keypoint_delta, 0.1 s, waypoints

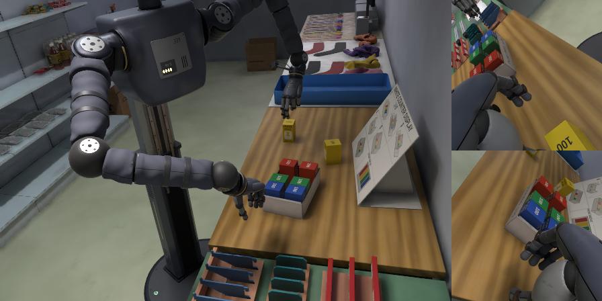R -14 694 867, 8 100 1, 45 -5 89, 39, tips 15 19 124, 21 74 125, 4 74 125, -12 74 122, -21 38 54. L 189 674 1463, 0 100 -1, 44 1 90, 68, tips 15 -5 125, 24 -88 125, 6 -88 126, -10 -40 66, -21 -40 59. Base. Camera 825, -6 49 87, 99 12 0

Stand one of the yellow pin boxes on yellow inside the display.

R499500500503501500503500499t500499500i500500500m499500500r500500500l500500500 L501534530488499501511499501t500500500i500500500m500500500r500500499l500500500 B500500500
